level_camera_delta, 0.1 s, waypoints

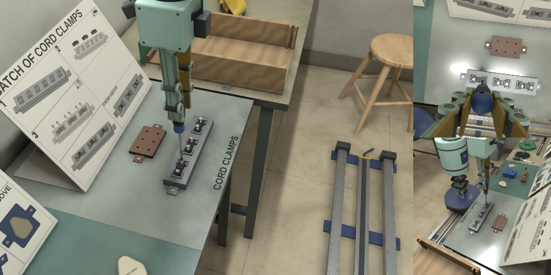R -54 512 597, 0 100 0, 30 0 95, 32. Camera 726, 0 71 70, 100 0 0

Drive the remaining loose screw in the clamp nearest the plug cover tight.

R499505499501541500468
